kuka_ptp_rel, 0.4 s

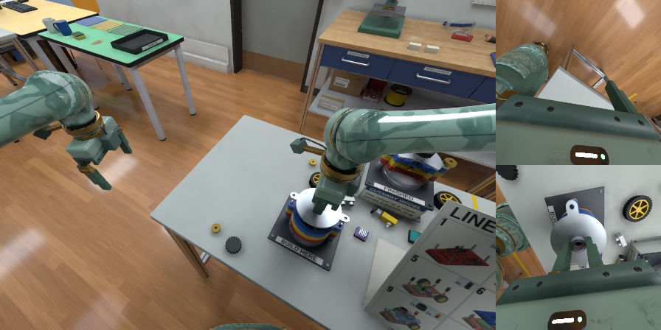R joints 99 44 -106 123 111 -92 43, 386 -165 143, 0 0 -100, 90 -43 0, 27. L joints 73 58 -67 97 115 -113 -20, 490 341 149, 1 0 -100, 100 -6 1, 110. Torso joints 336. Base. Head 0 50. Camera 144 0 568, 64 0 -77, 0 -100 0

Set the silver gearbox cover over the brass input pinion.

R: PTP_REL {A1 -1.09, A2 -0.07, A3 -0.21, A4 -0.52, A5 -1.33, A6 0.56, A7 -0.43}
R: GRIP(0.4)
